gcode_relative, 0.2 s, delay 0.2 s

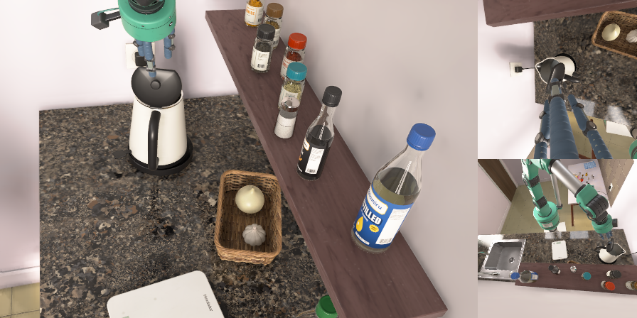R 651 533 382, 18 40 -90, 61 -76 -22, 48. Camera 400 -333 978, 36 62 -70, 91 -39 11

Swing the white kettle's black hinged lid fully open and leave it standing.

G91 G1 X0.1 Y0.0 Z0.6 A0.2 B-0.1 C-0.1 S90.5
